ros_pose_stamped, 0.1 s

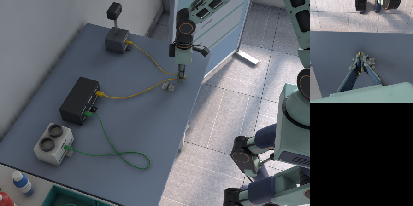R 470 -139 35, 0 -1 -100, -23 97 -1, 3. Base. Camera 316 782 1077, 17 -59 -79, -96 -28 0
pose: {position: {x: 0.4698, y: -0.1389, z: 0.0351}, orientation: {x: -0.115, y: 0.993, z: -0.004, w: 0.000}}
gripper: {position: 0.0031}
base: {forward: 0.0000, left: 0.0000, turn_left: 0.000}

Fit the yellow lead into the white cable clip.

pose: {position: {x: 0.4752, y: -0.1375, z: 0.0558}, orientation: {x: -0.206, y: 0.979, z: -0.004, w: 0.001}}
gripper: {position: 0.0014}
base: {forward: -0.0001, left: 0.0000, turn_left: 0.000}
